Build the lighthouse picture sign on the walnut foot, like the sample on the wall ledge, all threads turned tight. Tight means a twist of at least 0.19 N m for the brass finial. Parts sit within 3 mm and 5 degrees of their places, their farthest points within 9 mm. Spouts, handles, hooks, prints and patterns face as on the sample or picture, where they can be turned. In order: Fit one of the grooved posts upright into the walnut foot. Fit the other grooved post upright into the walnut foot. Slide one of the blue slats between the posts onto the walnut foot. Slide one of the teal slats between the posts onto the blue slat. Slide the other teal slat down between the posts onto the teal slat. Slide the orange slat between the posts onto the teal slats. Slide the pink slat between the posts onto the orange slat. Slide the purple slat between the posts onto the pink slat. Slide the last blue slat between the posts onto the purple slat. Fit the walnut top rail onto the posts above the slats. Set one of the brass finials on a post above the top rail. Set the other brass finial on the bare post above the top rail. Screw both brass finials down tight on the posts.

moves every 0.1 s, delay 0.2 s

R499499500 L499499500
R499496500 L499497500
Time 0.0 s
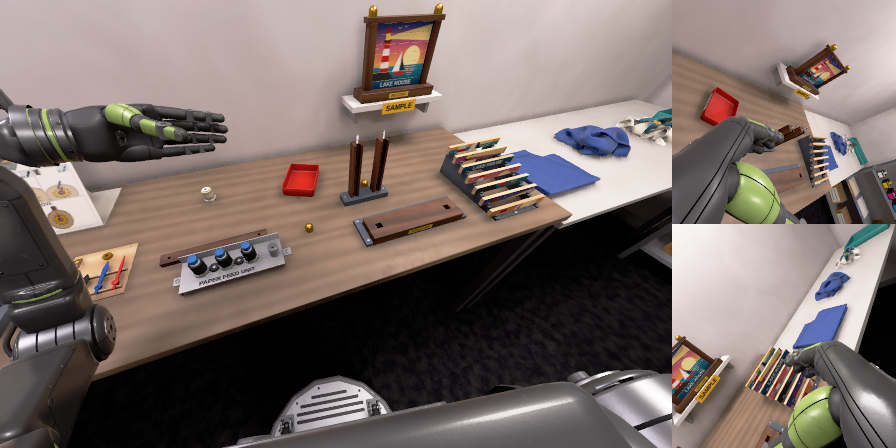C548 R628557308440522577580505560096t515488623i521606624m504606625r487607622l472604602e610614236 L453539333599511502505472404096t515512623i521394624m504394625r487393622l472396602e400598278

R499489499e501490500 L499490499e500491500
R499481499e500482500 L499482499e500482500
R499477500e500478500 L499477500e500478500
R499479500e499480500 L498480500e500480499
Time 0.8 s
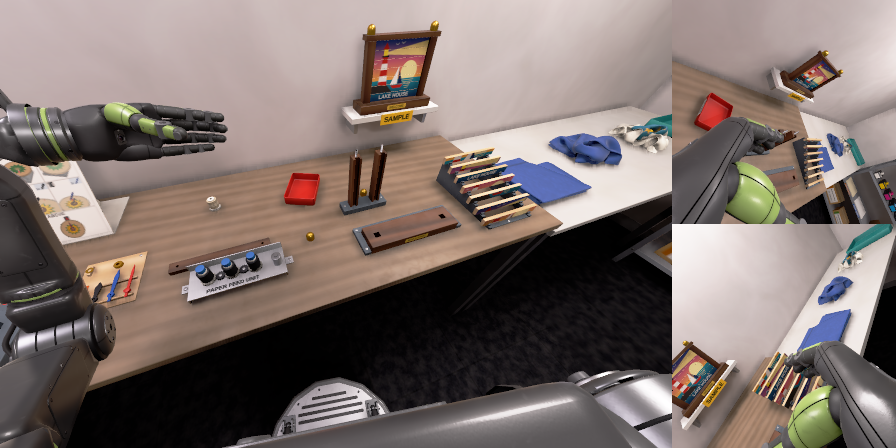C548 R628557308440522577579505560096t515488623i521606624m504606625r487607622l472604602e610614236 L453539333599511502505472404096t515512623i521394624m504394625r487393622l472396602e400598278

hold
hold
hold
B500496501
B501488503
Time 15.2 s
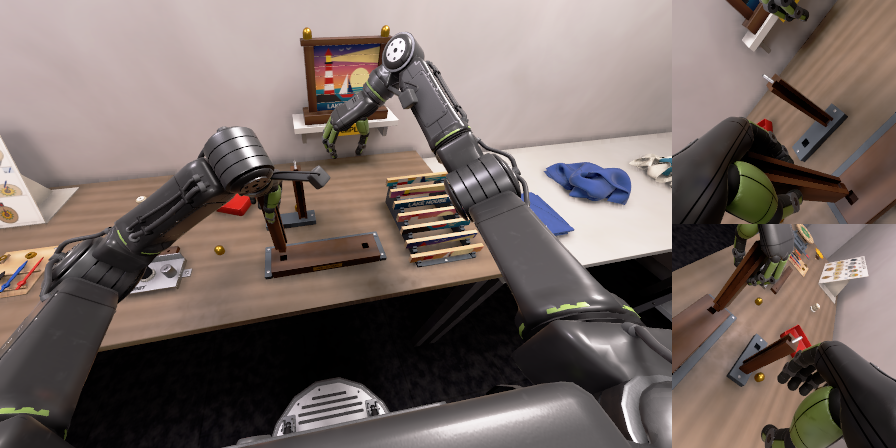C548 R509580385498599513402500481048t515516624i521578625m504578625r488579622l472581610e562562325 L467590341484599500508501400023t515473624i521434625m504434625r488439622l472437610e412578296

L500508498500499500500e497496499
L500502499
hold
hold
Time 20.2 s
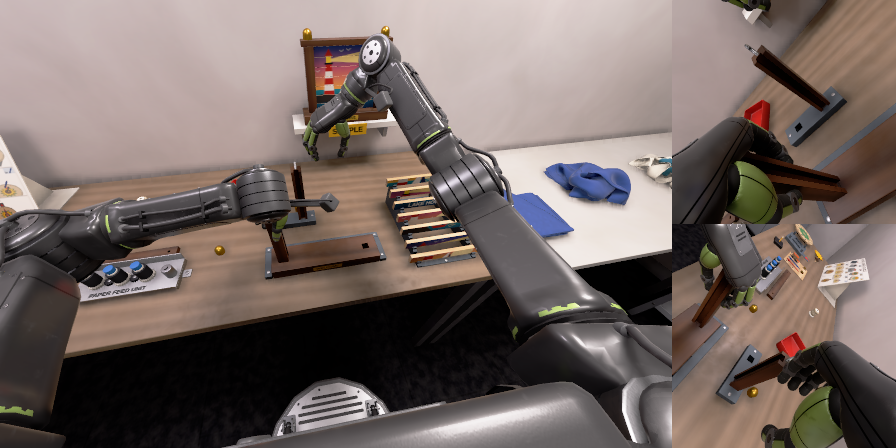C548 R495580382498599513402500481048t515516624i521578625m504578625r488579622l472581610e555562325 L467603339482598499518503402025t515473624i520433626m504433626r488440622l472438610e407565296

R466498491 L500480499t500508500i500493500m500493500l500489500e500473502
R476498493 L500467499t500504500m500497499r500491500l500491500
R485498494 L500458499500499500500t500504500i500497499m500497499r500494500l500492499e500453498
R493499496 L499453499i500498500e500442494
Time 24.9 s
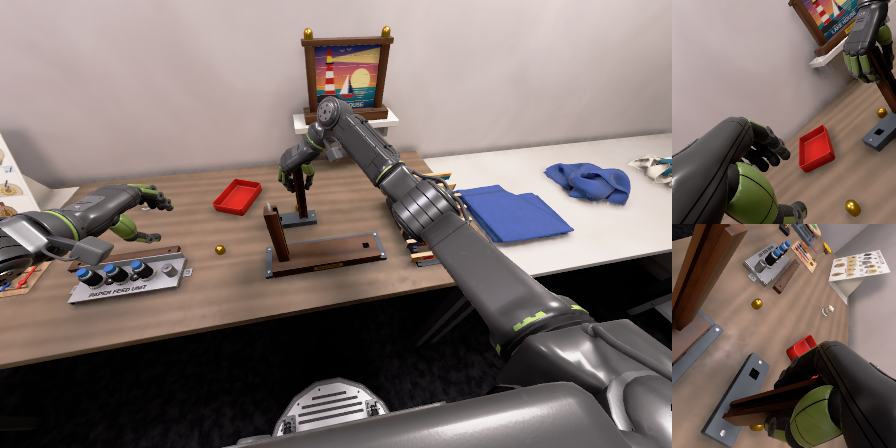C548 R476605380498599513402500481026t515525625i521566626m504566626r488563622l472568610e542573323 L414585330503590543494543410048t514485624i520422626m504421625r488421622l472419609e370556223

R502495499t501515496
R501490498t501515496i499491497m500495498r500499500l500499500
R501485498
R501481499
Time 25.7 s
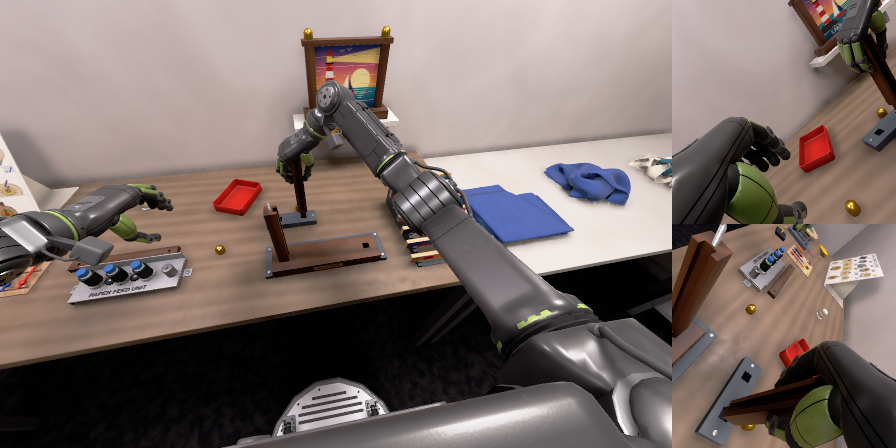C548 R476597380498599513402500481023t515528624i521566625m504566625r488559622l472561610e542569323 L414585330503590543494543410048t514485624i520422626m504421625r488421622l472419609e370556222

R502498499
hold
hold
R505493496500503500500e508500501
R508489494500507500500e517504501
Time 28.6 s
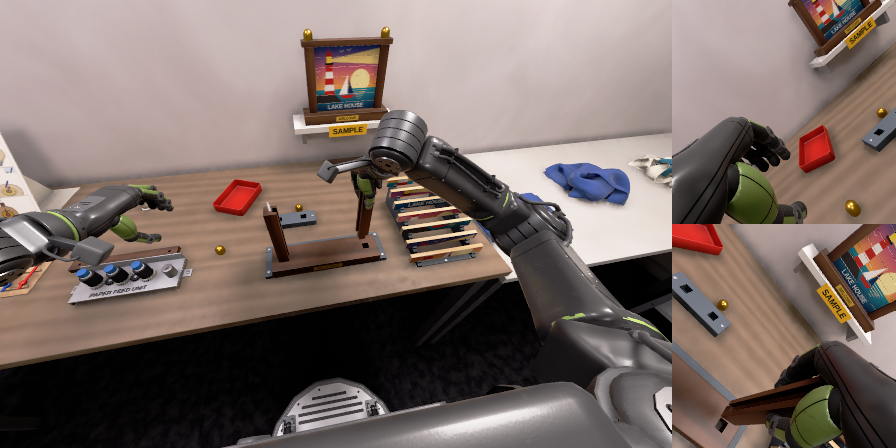C548 R520591351515599504472500596023t515528624i521566625m504566625r488559622l472561610e588578316 L414585330503590543494543410048t514485624i520422626m504421625r488421622l472419609e369556223

R502509498e506497498
R501502499500500500500
hold
hold
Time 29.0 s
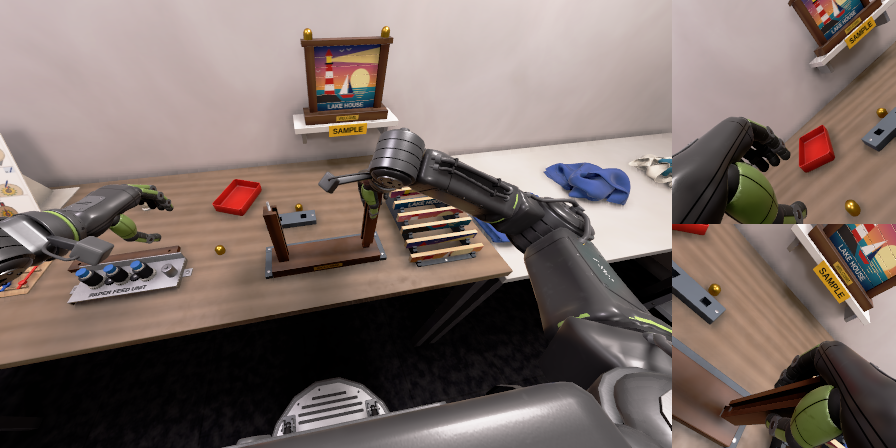C548 R523597350515599502480501598023t515528624i521566625m504566625r488559622l472561610e592575315 L414585330503590543494543410048t514485624i520422626m504421625r488421622l472419609e369556223

hold
hold
R501501500
R501503500
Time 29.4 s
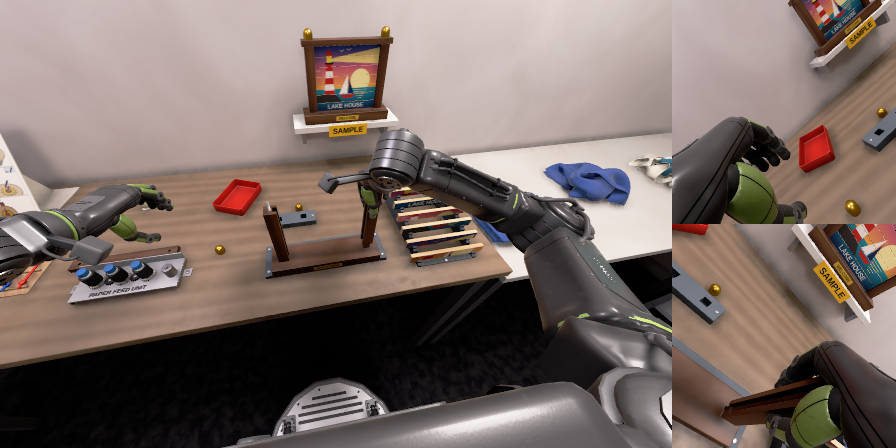C548 R523597350515599502481501598023t515528624i521566625m504566625r488559622l472561610e592575315 L414585330503590543494543410048t514485624i520422626m504421625r488421622l472419609e369556223

R502505500
R502506499
hold
hold
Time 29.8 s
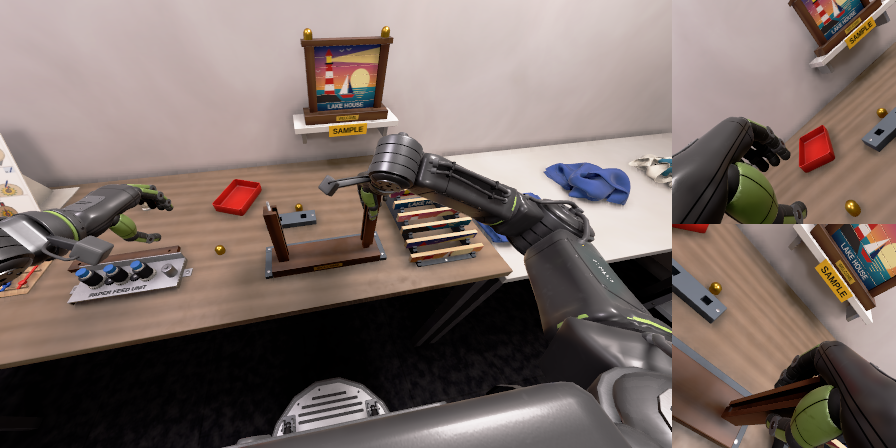C548 R523599350515599502481501598023t515528624i521566625m504566625r488559622l472561610e592576315 L414585330503590543494543410048t514485624i520422626m504421625r488421622l472419609e369556223

R501502499500500499500
hold
hold
Rt502517495i500489497m500494498
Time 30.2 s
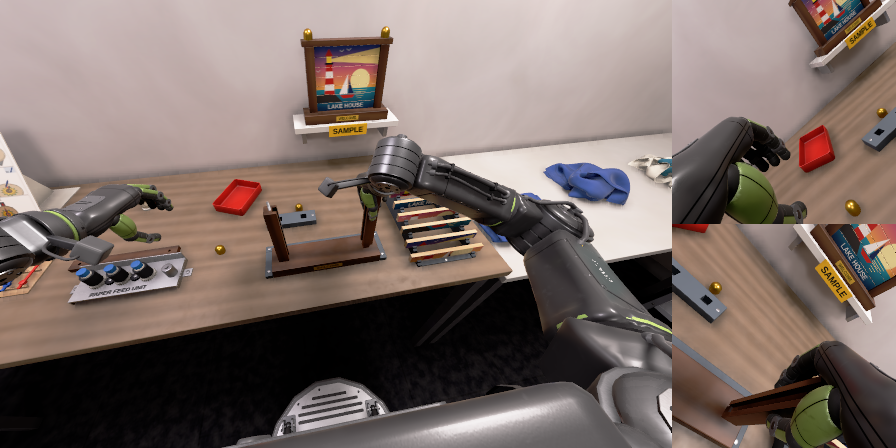C548 R523599350516599502480501598023t514528624i520565625m504566625r488559622l472561610e592577315 L414585330503590543494543410048t514485624i520422626m504421625r488421622l472419609e369556223

R502502499t503527491i500485496m500491497
R502505499t503529490i500483495
R502508499500501500500m501490497
R503510499
R503512499499500500500t504528489
R503514498
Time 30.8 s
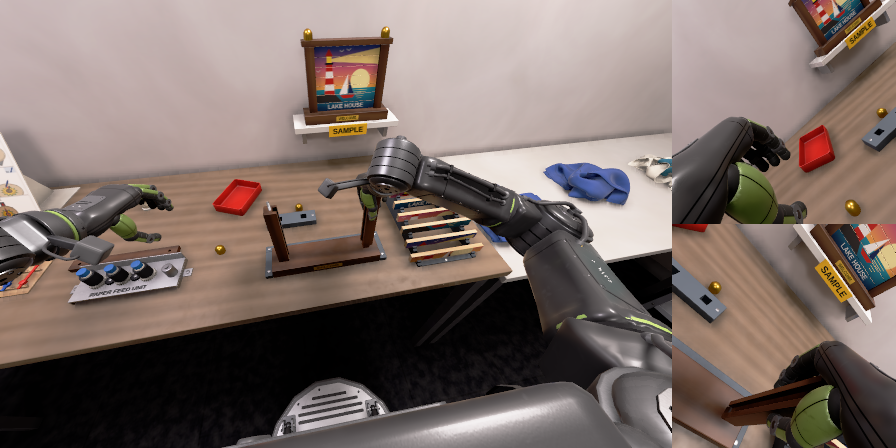C548 R523599351516599503481500598022t514528624i521565625m504566625r488559622l472561610e592577315 L414585330503590543494543410048t514485624i520422626m504421625r488421622l472419609e369556223

R503515498
R502513499
R502511499
hold
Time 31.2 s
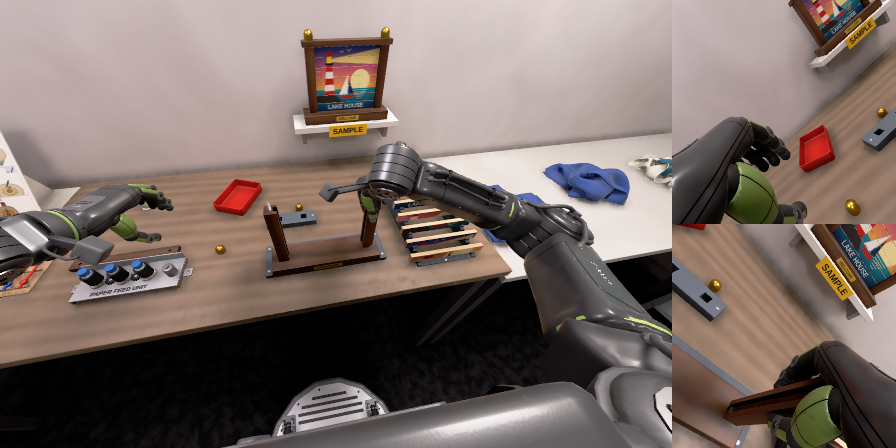C548 R523601351515599503481500598022t513529624i521565625m504566625r488559622l472561610e593578315 L414585330503590543494543410048t514485624i520422626m504421625r488421622l472419609e369556224

hold
R502513499
R502516499
R503517499
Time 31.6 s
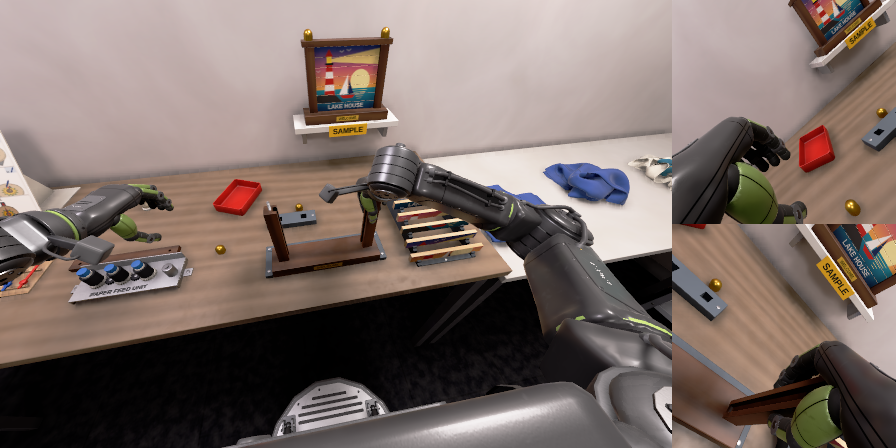C548 R523602351516599503481500598022t513529624i521565625m504566625r488559622l472561610e593578315 L414585330503590543494543410048t514485624i520422626m504421625r488421622l472419609e369556224

R503517499
R502515499
R502513499
hold
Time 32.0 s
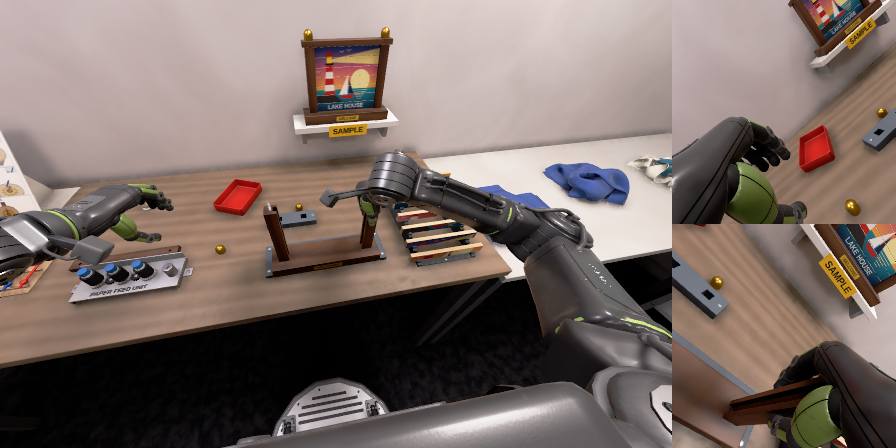C548 R523604351515599503481500598022t513529624i521565625m504566625r488559622l472561610e593580314 L414585330503590543494543410048t514485624i520422626m504421625r488421622l472419609e369556224

hold
R502508499499501500500t504527491i499484495m500491497
R501504499t504526491i499485495m500492497
R500500499500501499500t504525492
R500497499501501499500t504524492i499486496
R500496498
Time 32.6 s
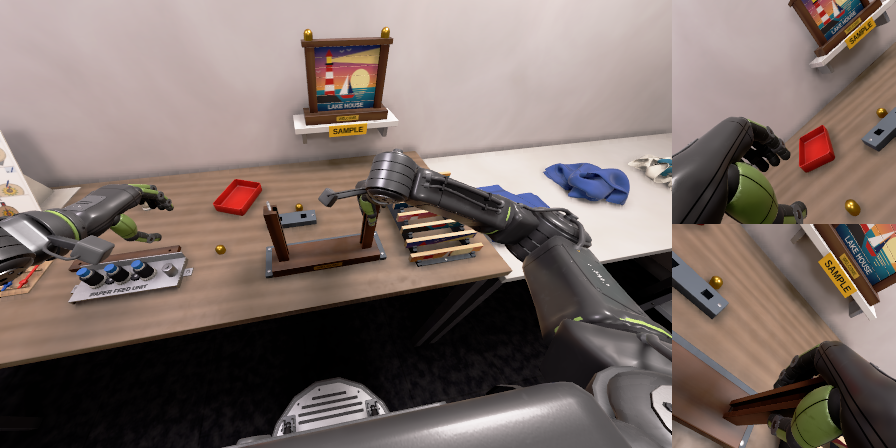C548 R523604351516599503482500598022t513528624i521565625m504566625r488559622l472561610e593580314 L414585330503590543494543410048t514485624i520422626m504421625r488421622l472419609e369556224

Rt504523492
hold
hold
R501499500500501500500
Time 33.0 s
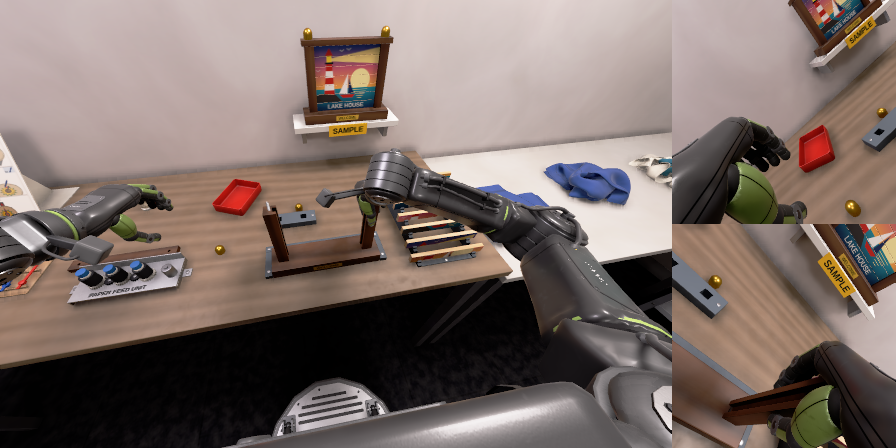C548 R522604350517599503483500599023t513528624i521565626m504566625r488559622l472561610e592579314 L414585330503590543494543410048t514485624i520422626m504421625r488421622l472419609e369556223

R501501500t502517495i499490497m500494498
R500501499t501506498i500497499m500498499
Rt500499500i500501500m500501500r500501500l500501500
Rt500497500i500503500m500503500r500504500l500504500
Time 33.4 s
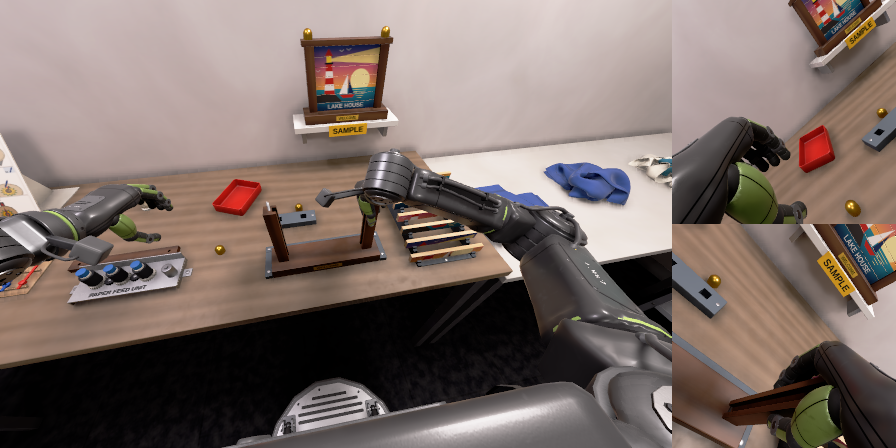C548 R522604350517599503484500599023t513528624i521565626m504566625r488559622l472561610e591579314 L414585330503590543494543410048t514485624i520422626m504421625r488421622l472419609e369556223

Rt500495500i500505500m500505500r500506500l500506500
Rt501490500i500511500m500510500r500514500l501513500
Rt502493501i500508500m500506500l500511500
Ri500504500r500509500l500510499
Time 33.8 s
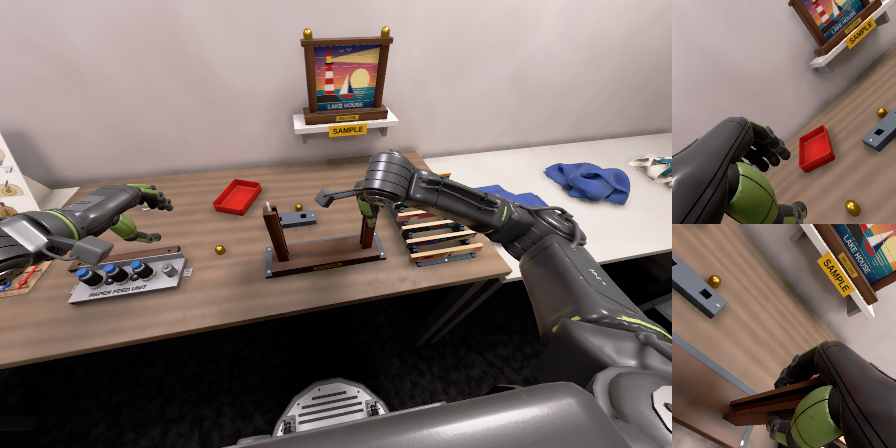C548 R522604350517599503484500599029t513525624i521568626m504569626r488563622l472565610e591580314 L414585330503590543494543410048t514485624i520422626m504421625r488421622l472419609e369556223

Rt501500500
hold
hold
hold
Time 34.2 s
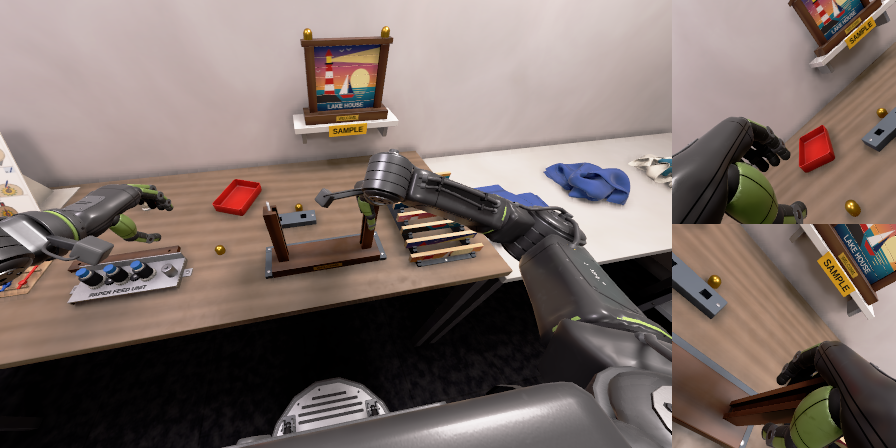C548 R522604350517599503484500599043t515518625i521576626m504576626r488575622l472577609e591580314 L414585330503590543494543410048t514485624i520422626m504421625r488421622l472419609e369556223

R502498499
R502489499
R501477499e499480506
R500463499e502462509
R502454500t500506501i500493500m500493500r500494500l501493500e504450508
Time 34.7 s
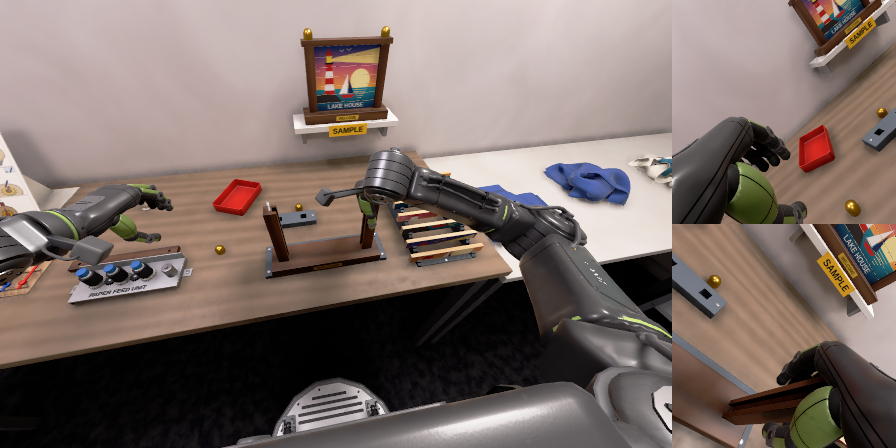C548 R523602350517598503484500599042t515518624i521576626m504576626r488575622l472578609e591579315 L414585330503590543494543410048t514485624i520422626m504421625r488421622l472419609e369556223

R506451501501498501500t500502500i500498500m500499500e508455502
R511455504501495502500t501510499i500494499m500497499r500494500l500493500e510471497
R520473509502490504500t500505500i500493500m500494500r500494500l500495500e526492486
R528493513502485506500i500494500m500495500l500495500e537507476
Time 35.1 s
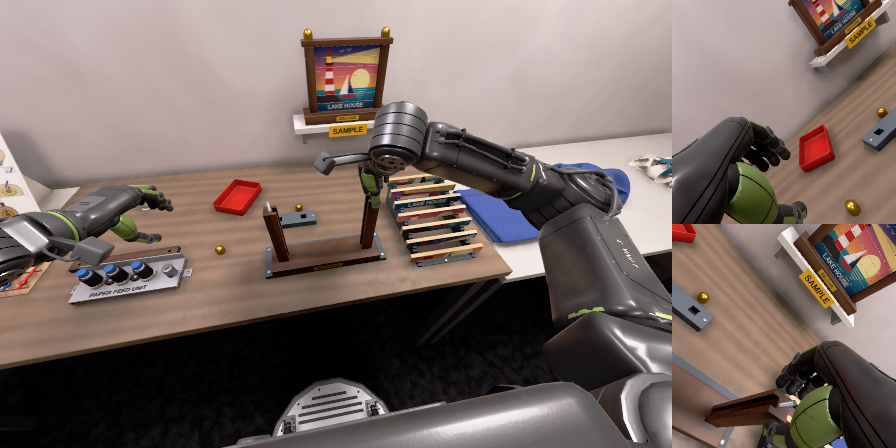C548 R523585350517599504482499598035t515522625i521572626m504572626r488571622l473573609e593561317 L414585330503590543494543410048t514485624i520422626m504421625r488421622l472419609e369556223

R532502516503483507500t499502500i500495500m500495500e542511469
R533505516503483507500t500505499i500497499e540511466
R531504515503483507500t501514497i500493498m500496499
R531504516504483507500t500503500i500498500m500499500
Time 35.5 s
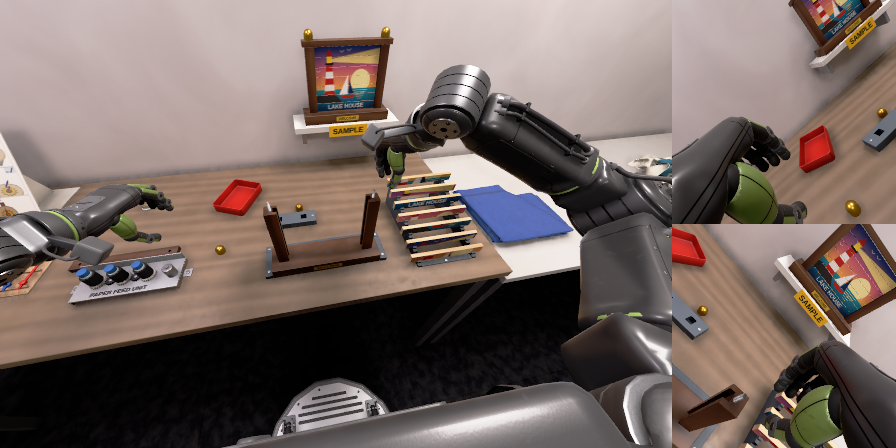C548 R533579356508599509463494593025t515527625i521566626m504567625r488565622l473567609e607560308 L414585330503590543494543410048t514485624i520422626m504421625r488421622l472419609e369556223

R532506517504483507500t501508498i500495499m500497499
R534507518504485507500t499494501i500504501m500500501
R537513521505490507500
R540520523505496507500t499493502i500504501
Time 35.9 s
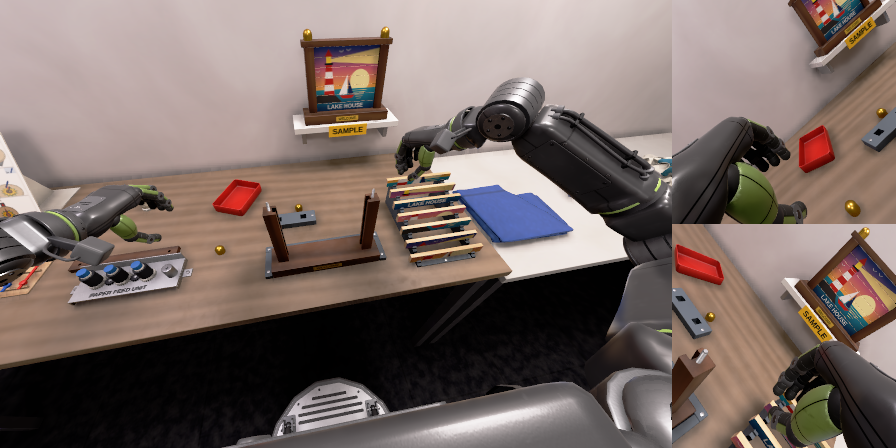C548 R546581364494599514442485580013t515535623i521561625m504565625r488565622l473567609e620564294 L414585330503590543494543410048t514485624i520422626m504421625r488421622l472419609e369556223

R535525521505505505500t500497501
R528527518505513503500
R520525514504517502500m500500499
R514523511502518501500
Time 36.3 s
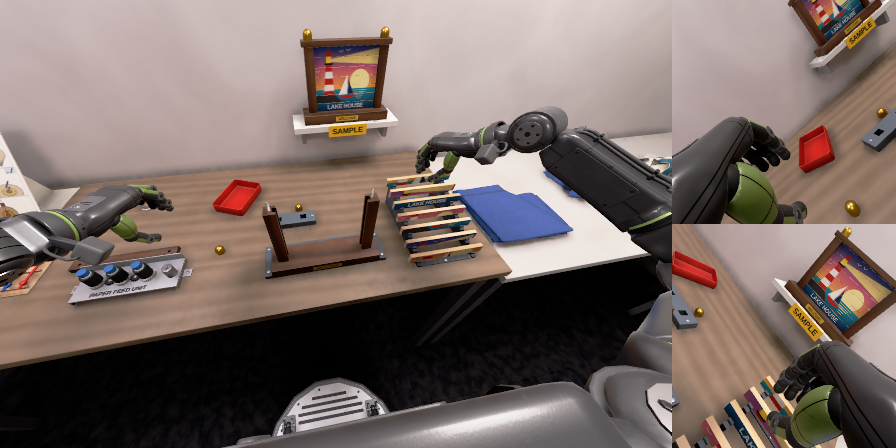C548 R561589374483596520440473575020t515529624i521564625m504565626r488565622l473567609e625566285 L413585330503590543494543410048t514485624i520422626m504421625r488421622l472419609e369556223

R512522509502518501500
R512522509502518501500
R512523509502517500500
R510524508502515500500
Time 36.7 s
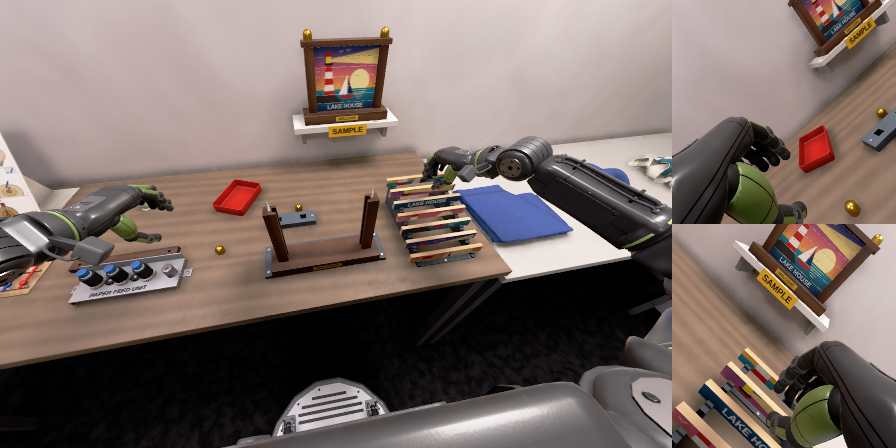C548 R569601381487595528463469587020t515529624i521564625m504565625r488565622l473567609e626568282 L413585330503590543494543410048t514485624i520422626m504421625r488421622l472419609e369556223

R507522504501509500500
R503517501501504500500
R501509500
hold
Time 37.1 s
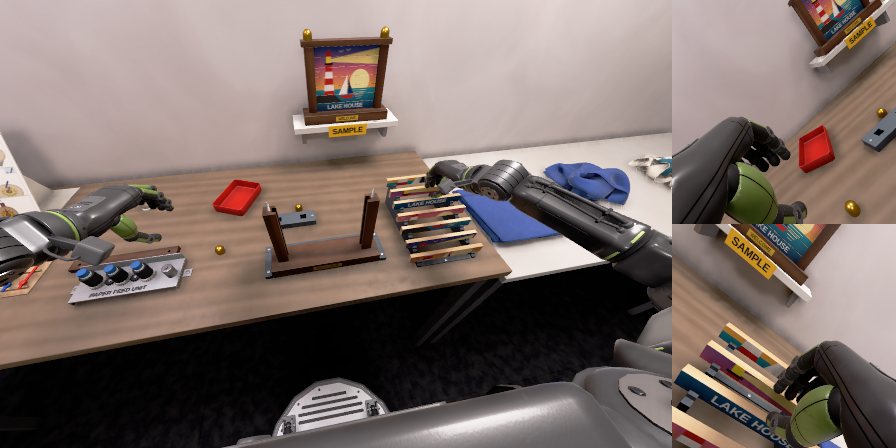C548 R574611384493594532481467593020t515529624i521564625m504565625r488565622l473567609e625573283 L413585330503590543494543410048t514485624i520422626m504421625r488421622l472419609e369556223

hold
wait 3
R499499499
hold
hold
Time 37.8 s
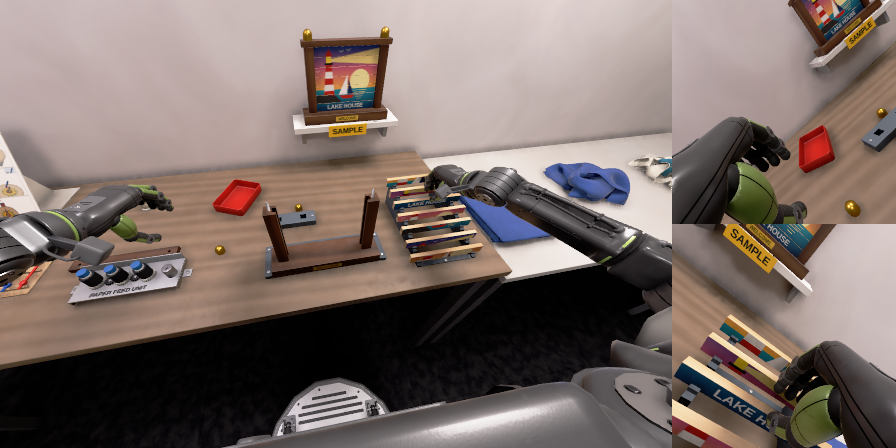C548 R574614385493594533483467593020t515529624i521564625m504565625r488565622l473567609e625574283 L413585330503590543494543410048t514485624i520422626m504421625r488421622l472419609e369556223

hold
R500506499
R500514499t500505500i500495500m500496500r500494500l500496500
R500516499e499503501
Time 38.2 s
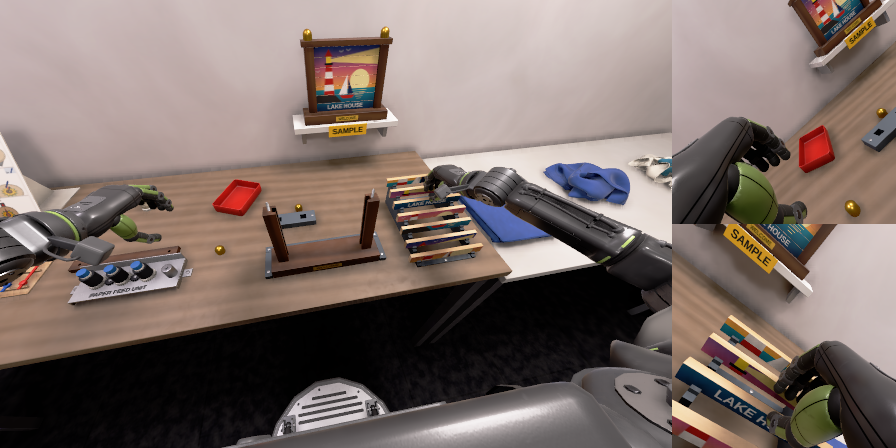C548 R574614385493594533482466593020t515529624i521564625m504565625r488565622l473567609e625574283 L413585330503590543494543410048t514485624i520422626m504421625r488421622l472419609e369556223

R500513499501501501500t500505500i500495500m500496500r500494500l500496500e499502501
R501507500t500505500i500494500m500496500r500494500l500496500
R500502499500500500500t500499500m500496500r500499499l500496500
Rt500499500i500499500m500496501r500500499l500496500
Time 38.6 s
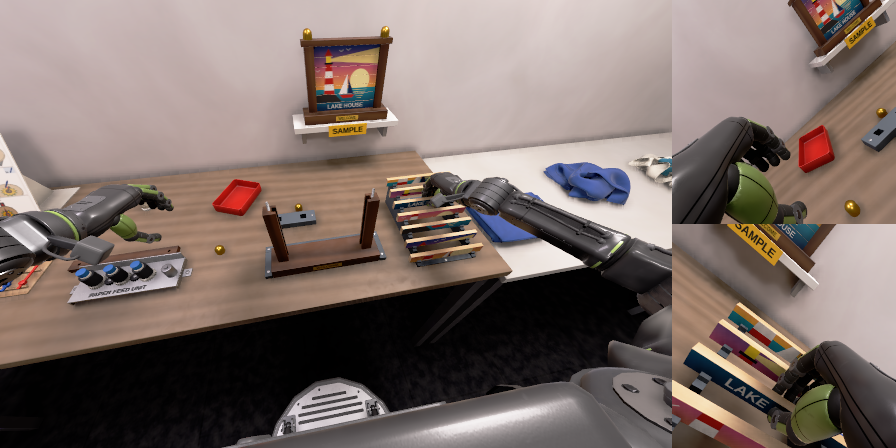C548 R574621385493594533483466593011t515534625i521559626m504560625r488560622l472562609e624575283 L414585330503590543494543410048t514485624i520422626m504421625r488421622l472419609e369556223

Rm500495500l500496500
Rt500503499i500499499m500500499l500495500
R500498499t501509498i499494499m500499499l500495500
R500493499t501514496i499492498m500498498r500499500
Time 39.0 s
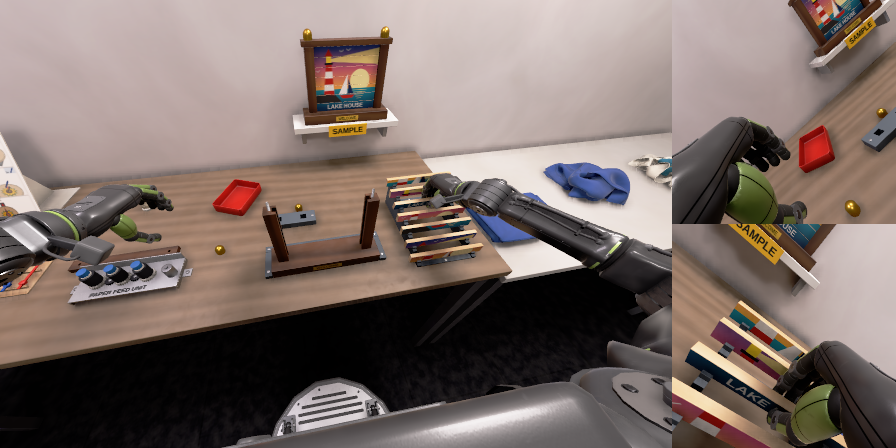C548 R574621385493594533483466593010t515532625i521558626m504557626r487559621l472557609e624575283 L413585330503590543494543410048t514485624i520422626m504421625r488421622l472419609e369556223

R500486499t502516495i499490497m500496498
R501480499
R500477499t501515495m500495498r500499500
R500479499i500490496
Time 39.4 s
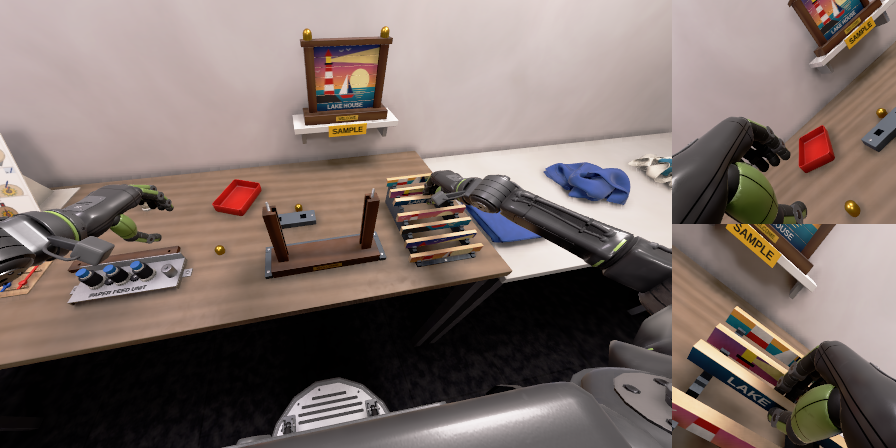C548 R574617385493594533483466593008t515534624i521556626m504557625r487558621l472553609e624575283 L414585330503590543494543410048t514485624i520422626m504421625r488421622l472419609e369556223

R500484499r500498499
R500491499
hold
hold
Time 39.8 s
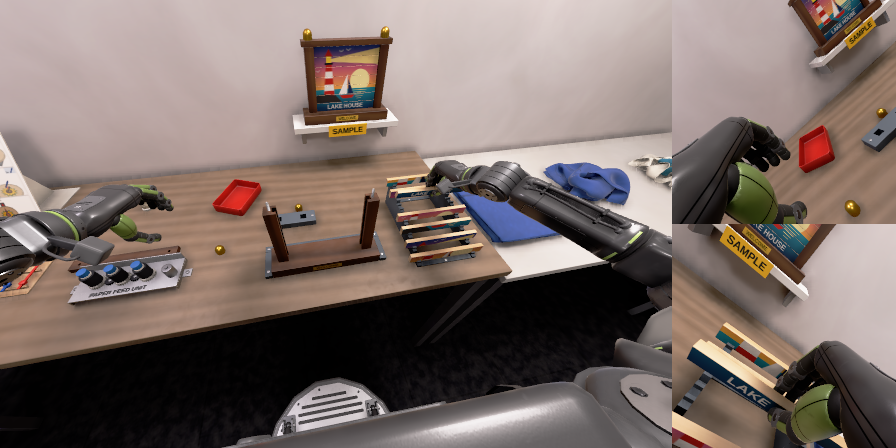C548 R573610385493594533483466593007t515534624i522556626m503557625r487557621l472553609e625572283 L414585330503590543494543410048t514485624i520422626m504421625r488421622l472419609e369556223

R496491496499500500500
R491481492497500499500
R485470488495499498500
R481463485493499498500
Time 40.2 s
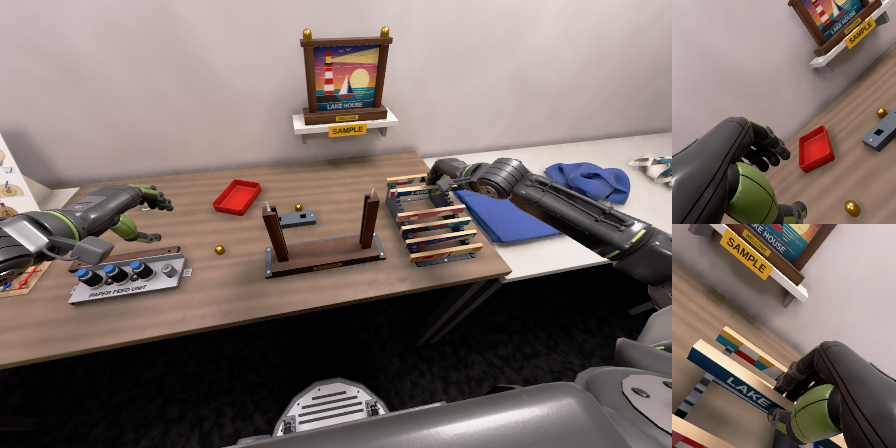C548 R572607384493595532483468593007t515534624i522556626m503556625r487557621l472553609e625572283 L413585330503590543494543410048t514485624i520422626m504421625r488421622l472419609e369556223

R478459484492499498500
R477457483491499498500
R477458483492499498500
R474459482492499499500
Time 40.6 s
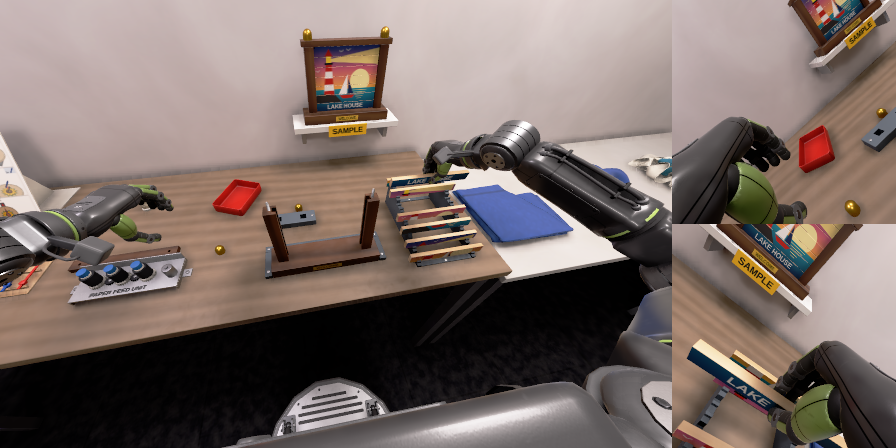C548 R564592377496598522481478596007t515534624i522556626m503556625r487557621l472553609e623569288 L414585330503590543494543410048t514485624i520422626m504421625r488421622l472419609e369556223

R470465481493500499500r501500500e481486526
R464471480494500498500e480486526
R459481479
R455489479498500500500
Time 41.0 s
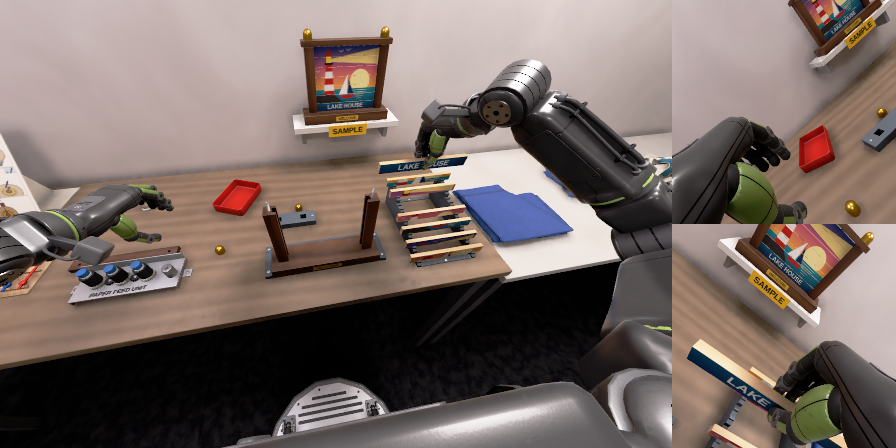C548 R552576369498599511479489597007t515534624i522556626m503556625r488557621l472553609e616564298 L414585330503590543494543410048t514485624i520422626m504421625r488421622l472419609e369556223

R454494480499500500500
R453498481
R453499481
R454499481
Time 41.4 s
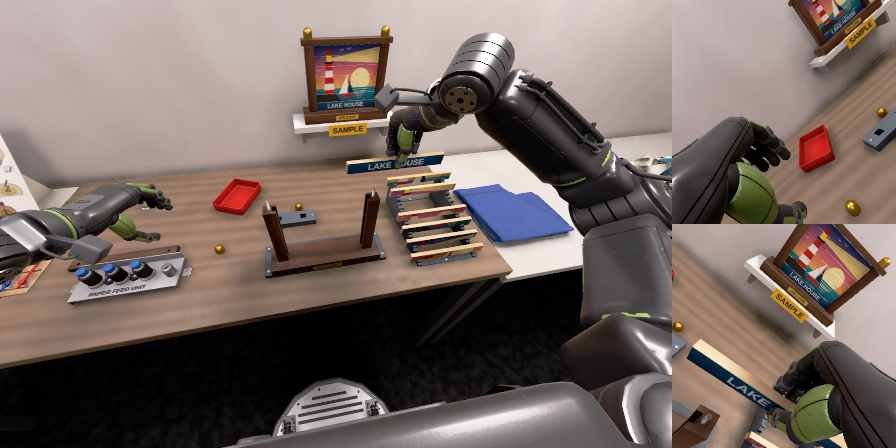C548 R532571360499600508479492597007t515534624i522556626m503556625r488557621l472553609e605560310 L414584330503590543494543410048t514485624i520422626m504421625r488421622l472419609e369556223

R454498480e464491519
R454498480e465483516 Le500498500
R456500481e468476512
R460505483e468482510
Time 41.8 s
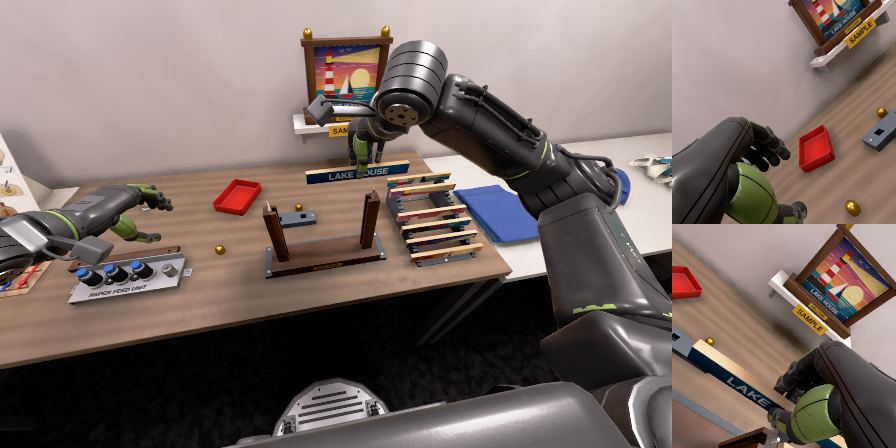C548 R511571352499600508479492597007t515534624i522556626m503556625r488557621l472553609e589558319 L414585330503590543494543410048t514485624i520422626m504421625r488421622l472419609e369556223

R471512487e476496507
R484520492e488508504
R495522496e496513502
R500516499e501509500 Le500501500
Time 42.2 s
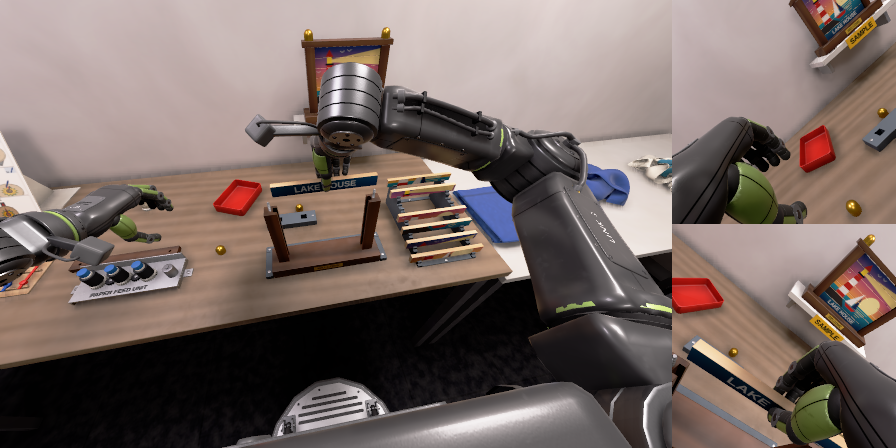C548 R496576346500600508479492597007t515534624i522556626m503556625r488557621l472553609e576551324 L414585330503590543494543410048t514485624i520422626m504421625r488421622l472419609e370556223

R501509499
hold
hold
hold
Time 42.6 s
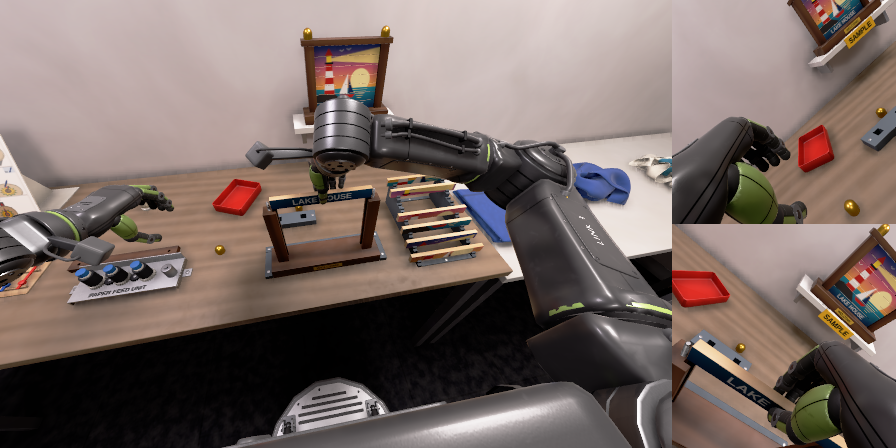C548 R495582345499600508479492597007t515534624i522556626m503556625r488557621l472553609e575555324 L414585330503590543494543410048t514485624i520422626m504421625r488421622l472419609e369556223

hold
Rt500515495i499490496m501496499r499500500l501499500
R503499500
R504499500
